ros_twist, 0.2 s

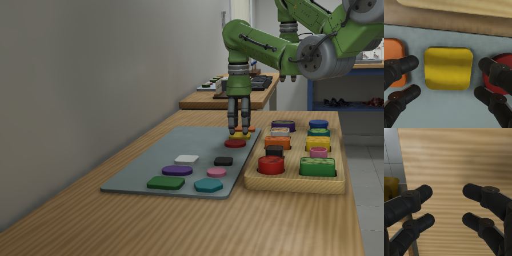R 341 -459 138, 0 0 -100, -1 100 0, 31, tips 18 -24 147, 18 24 146, -18 24 146, -18 -24 146. L 456 -142 41, 0 0 -100, -8 100 0, 63, tips 18 40 146, 18 -39 146, -18 -39 146, -18 39 146. Base. Camera 244 1045 342, 28 -93 -24, -96 -27 -5

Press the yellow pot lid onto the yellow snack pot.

right_twist: {linear: {x: 0.002, y: 0.000, z: -0.001}, angular: {x: 0.00, y: 0.00, z: 0.00}}
right_gripper: {position: 0.032}
right_thumb: {thumb_x: 0.000, thumb_y: 0.000, thumb_z: 0.000}
right_index: {index_x: 0.000, index_y: 0.000, index_z: 0.000}
right_middle: {middle_x: 0.000, middle_y: 0.000, middle_z: 0.000}
right_ring: {ring_x: 0.000, ring_y: 0.000, ring_z: 0.000}
left_twist: {linear: {x: 0.000, y: 0.000, z: 0.000}, angular: {x: 0.00, y: 0.00, z: 0.00}}
left_gripper: {position: 0.063}
left_thumb: {thumb_x: 0.000, thumb_y: 0.000, thumb_z: 0.000}
left_index: {index_x: 0.000, index_y: 0.000, index_z: 0.000}
left_middle: {middle_x: 0.000, middle_y: 0.000, middle_z: 0.000}
left_ring: {ring_x: 0.000, ring_y: 0.000, ring_z: 0.000}
cmd_vel: {linear: {x: 0.000, y: 0.000}, angular: {z: 0.00}}
